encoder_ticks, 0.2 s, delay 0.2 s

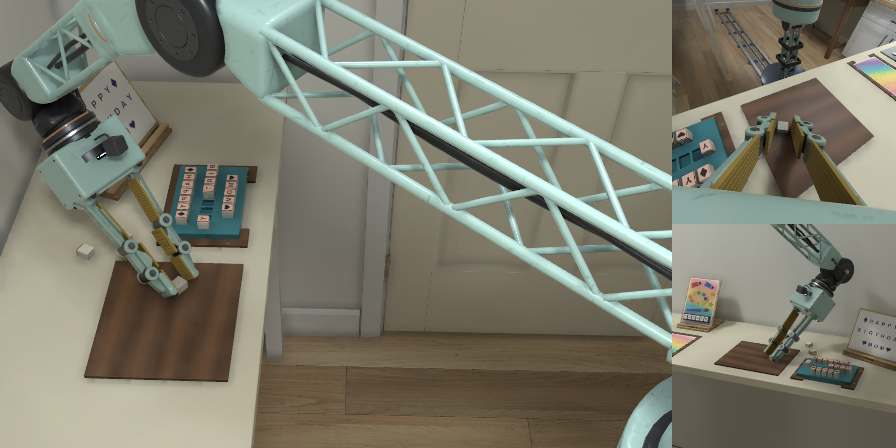R joints 38 79 52 -1 94 -1, 656 -485 35, -57 42 -71, 60 80 0, 31. Torso joints 244. Base. Camera 406 424 1035, 1 -71 -70, -100 -2 1
2475,2951,2635,2042,3119,2040,31,244,0,0,2048

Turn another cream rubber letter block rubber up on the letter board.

2467,2907,2687,2026,3078,2020,31,244,0,0,2048
